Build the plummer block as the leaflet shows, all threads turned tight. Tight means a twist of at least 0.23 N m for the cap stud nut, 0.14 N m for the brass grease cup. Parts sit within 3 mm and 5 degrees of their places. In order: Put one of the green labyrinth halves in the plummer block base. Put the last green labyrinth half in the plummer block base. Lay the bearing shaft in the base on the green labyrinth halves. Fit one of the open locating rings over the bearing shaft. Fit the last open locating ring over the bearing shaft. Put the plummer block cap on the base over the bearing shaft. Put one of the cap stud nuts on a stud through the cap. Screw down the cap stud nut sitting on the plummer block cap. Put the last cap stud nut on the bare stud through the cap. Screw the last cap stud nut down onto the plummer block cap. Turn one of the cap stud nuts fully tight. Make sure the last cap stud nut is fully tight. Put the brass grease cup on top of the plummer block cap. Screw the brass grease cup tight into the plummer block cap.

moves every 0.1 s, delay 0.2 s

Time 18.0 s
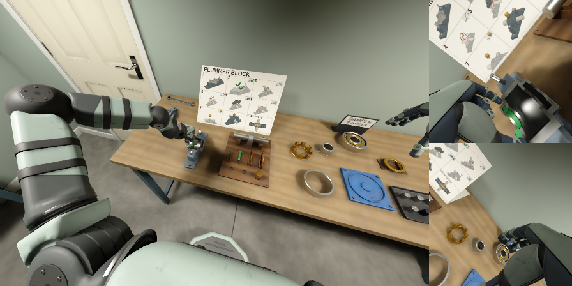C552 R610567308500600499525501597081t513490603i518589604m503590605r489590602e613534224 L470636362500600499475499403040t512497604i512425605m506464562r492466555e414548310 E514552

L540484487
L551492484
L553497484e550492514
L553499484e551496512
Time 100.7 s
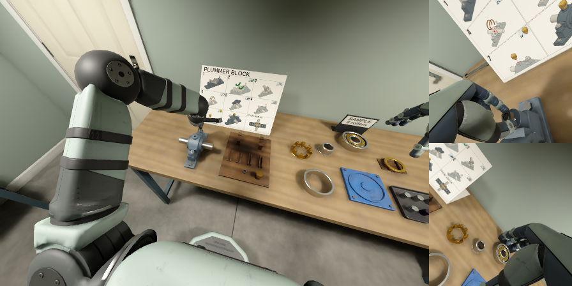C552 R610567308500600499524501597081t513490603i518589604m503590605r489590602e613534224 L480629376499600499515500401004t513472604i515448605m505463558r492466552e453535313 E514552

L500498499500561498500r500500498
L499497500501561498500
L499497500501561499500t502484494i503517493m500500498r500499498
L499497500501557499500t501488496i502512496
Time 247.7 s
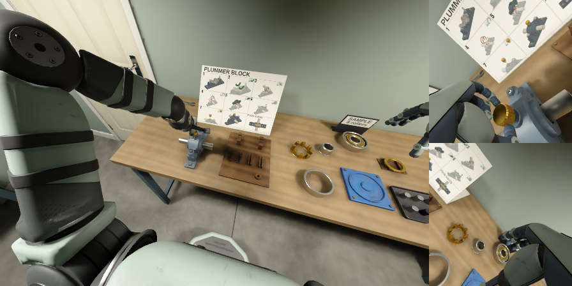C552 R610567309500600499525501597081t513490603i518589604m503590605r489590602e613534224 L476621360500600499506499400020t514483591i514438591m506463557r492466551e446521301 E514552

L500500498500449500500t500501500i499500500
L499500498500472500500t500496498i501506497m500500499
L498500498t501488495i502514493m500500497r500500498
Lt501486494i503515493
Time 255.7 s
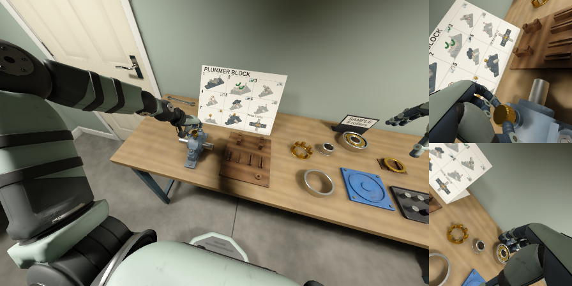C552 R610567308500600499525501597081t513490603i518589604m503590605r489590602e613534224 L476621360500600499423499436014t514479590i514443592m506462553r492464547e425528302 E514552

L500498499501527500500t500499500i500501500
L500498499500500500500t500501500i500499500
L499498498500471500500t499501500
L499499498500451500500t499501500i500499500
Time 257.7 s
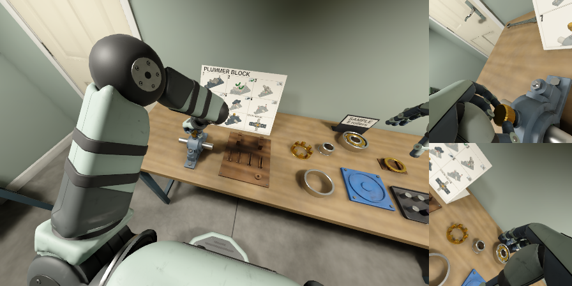C552 R610567308500600499525501597081t513490603i518589604m503590605r489590602e613534223 L476621360500600500577500436013t515478590i514443591m505463560r492466553e469527302 E514552

L498499499500531499500t501481491i504520489m500500497r500500498
L499500499500531499500r500500498
L499500499501531499500
L499499499501532499500m500500498r500499498
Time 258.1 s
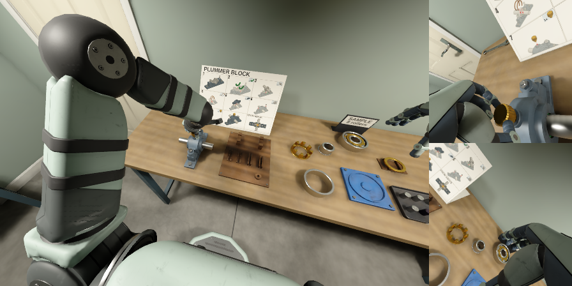C552 R610567308500600499524501597081t513490603i518589604m503590605r489590602e613534224 L476621360500600500544500410013t516478591i514443592m505463557r492466551e459522301 E514552

L500499499500531500500
L500499500500531500500
L500499500500531499500m500499498r500499499
L500499499501531499500
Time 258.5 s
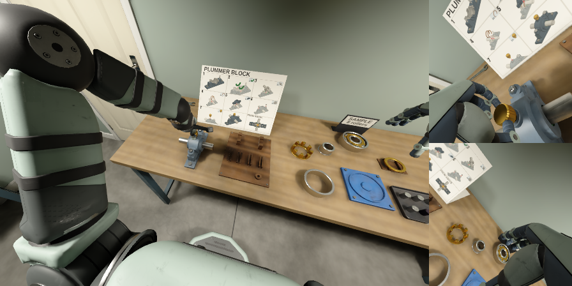C552 R610567308500600499524501597081t513490603i518589604m503590605r489590602e613534224 L476621360499600500500500400012t515478591i515443592m505463554r492465549e446520300 E514552

L500498499501531499500
L501498499500529500500e472512503
L501498499500522500500
L500499498500495500500e506498500
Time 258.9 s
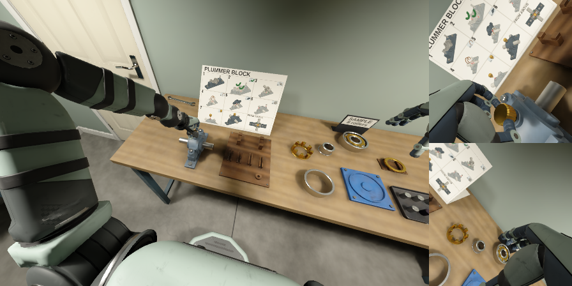C552 R610567308500600499524501597081t513490603i518589604m503590605r489590602e613534224 L476621360500600500457500410013t517478591i514443592m505462553r492464548e433523300 E514552

Le514494500
L500499498501493500500
hold
hold
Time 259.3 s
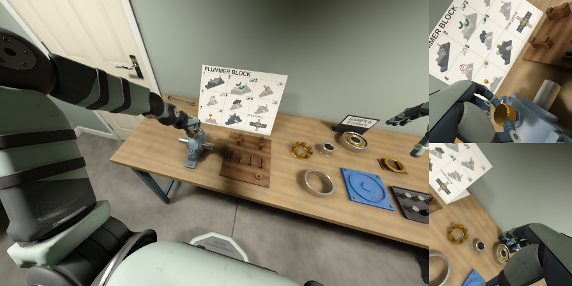C552 R610566308500600499525501597081t513490603i518589604m503590605r489590602e613534223 L476621360500600500452499412013t516478591i515443592m505462553r492464548e431523300 E514552

L499499499500506500500t500481490r500499499
L500499499500511500500
L500499499500514500500
L500499499501513500500
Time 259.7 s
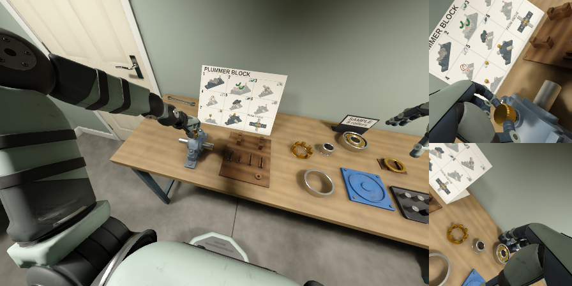C552 R610567308500600499525501597081t513490603i518589604m503590605r489590602e613534223 L476621360500600500450500413013t516478591i515443592m505462553r492464548e430524300 E514552

L500499499501509500500
hold
Lt496481490i504520488
hold
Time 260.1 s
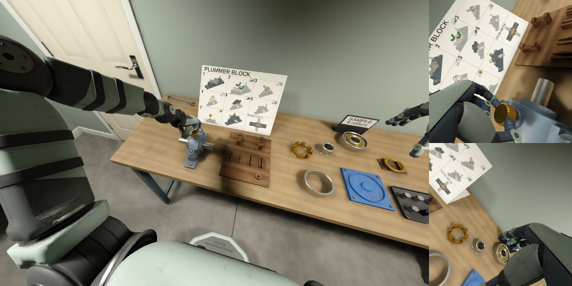C552 R610567308500600499525501597081t513490603i518589604m503590605r489590602e613534223 L476621360500600500437500422013t518478591i514443592m505462553r492463547e428525301 E514552

Lt498485494i503516492
L500499498500500499500t499495498i501506498
L500499498500499500500t500501500i499500500
L500499499500498500500i500499500
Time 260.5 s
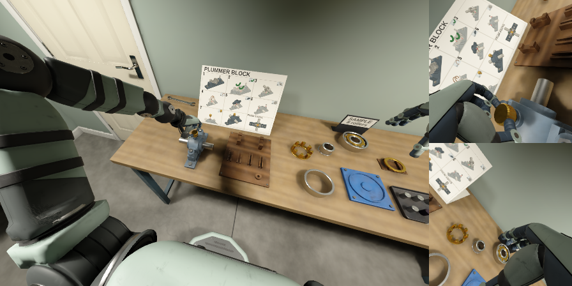C552 R610567308500600499525501597081t513490603i518589604m503590605r489590602e613534224 L476621361500600500437500423013t518478591i514443592m505462553r492463547e427525301 E514552

L500499499500498500500t500501500
L499498499500498500500t500501500i500499500
L499497499t500503500i500497500
L499497499t498508500i499493499m500501503r500501502
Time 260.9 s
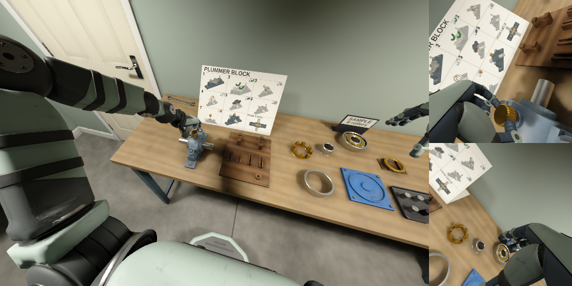C552 R610567308500600499525501597081t513490603i518589604m503590605r489590602e613534224 L476621360500600500439500421015t517479591i514441592m505462553r492463547e428525301 E514552

Lt497509500i499492499m500500505r500502505
Lt497506499i499495499m500500505r500502505
Lm500500505r500502506
Lt498500500m500500504
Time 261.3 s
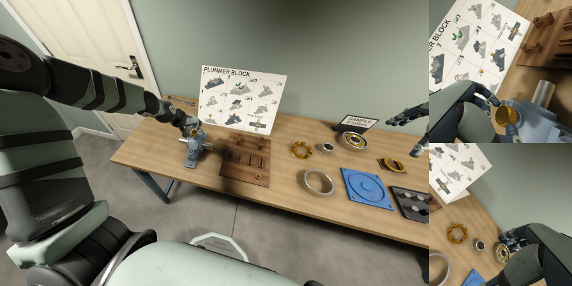C552 R610567309500600499525501597081t513490603i518589604m503590605r489590602e613534224 L476621360500600500440500420024t516486591i513435592m505463555r492465549e428525300 E514552

Lt499500500m500501504r500500503
L499495499
L499486499r500500501
L499474498m500500501
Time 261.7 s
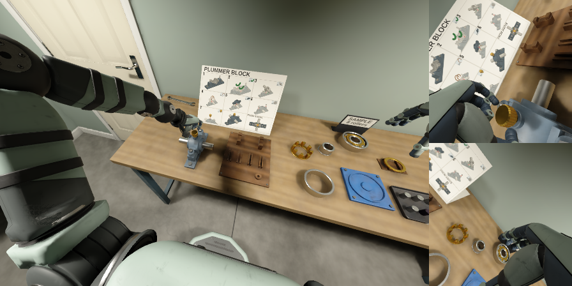C552 R610567309500600499525501597081t513490603i518589604m503590605r489590602e613534224 L476621360500600500440500420027t513488591i513433591m505463560r492466554e428525300 E514552

L498464495
L497460488
L494461480
L493467476
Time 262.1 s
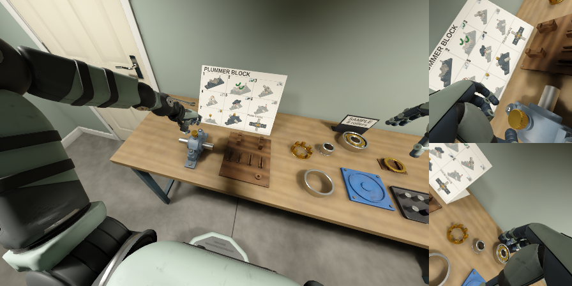C552 R610567308500600499525501597081t513490603i518589604m503590605r489590602e613534224 L476611360500600500440500420027t513488591i513433591m505464562r492466555e427520294 E514552

L493474476
L494479477e469506482
L494481479e452523494
L493483482e455528501
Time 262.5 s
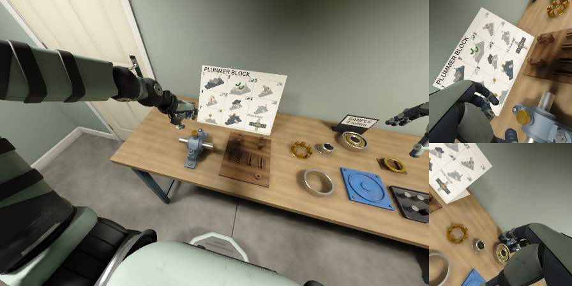C552 R610567309500600499524501597081t513490603i518589604m503590605r489590602e613534224 L474597351500600500440500420027t513488591i513433591m505463562r492466555e423514281 E514552

L494488488e474519502
hold
L500499498
hold
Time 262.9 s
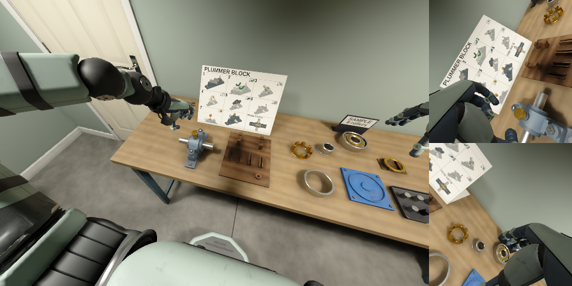C552 R610566309500600499524501597081t513490603i518589604m503590605r489590602e614534224 L472590344501600500440500420027t513488591i513433591m505463562r492466555e407522279 E514552

hold
hold
L499499499501500500500
L499499499
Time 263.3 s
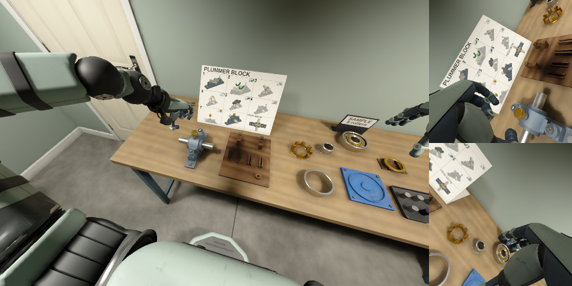C552 R610567309500600499525501597081t513490603i518589604m503590605r489590602e613534224 L472590344500600499440500420027t513488591i513433591m505463562r492466555e406523279 E514552

hold
hold
hold
hold
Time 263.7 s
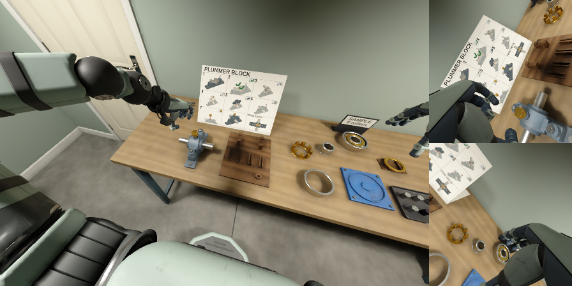C552 R610567309500600499525501597081t513490603i518589604m503590605r489590602e613534224 L472590344500600500440500420027t513488591i513433591m505463562r492466555e406523279 E514552

hold
hold
hold
hold
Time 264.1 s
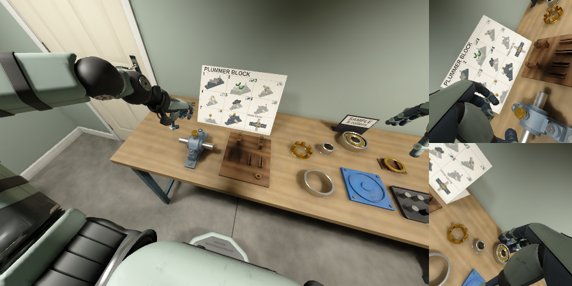C552 R610567309500600499525501597081t513490603i518589604m503590605r489590602e613534224 L472590344500600500440500420027t513488591i513433591m505463562r492466555e406523279 E514552

hold
hold
hold
hold
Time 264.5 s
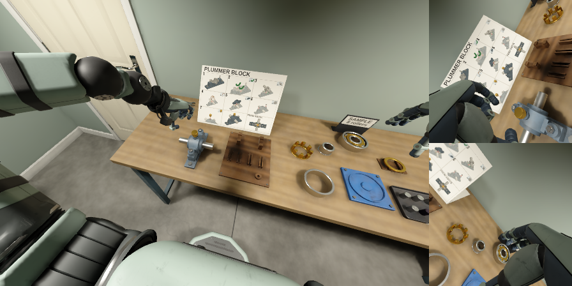C552 R610567309500600499525501597081t513490603i518589604m503590605r489590602e613534224 L472590344500600500440500420027t513488591i513433591m505463562r492466555e406523279 E514552

done
